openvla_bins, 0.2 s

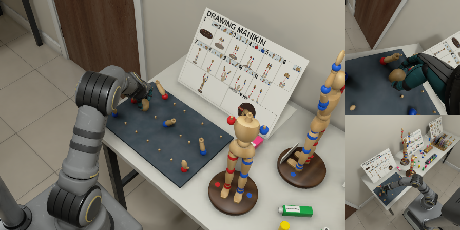R -100 -45 1408, -1 66 75, 38 -70 61, 36, tips 13 15 105, 20 64 105, 5 63 106. Base. Camera 1885, -1 -65 -76

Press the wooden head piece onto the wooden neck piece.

128 128 128 128 128 128 88 128 130 128 128 126 128 128 125 128 128 128 128
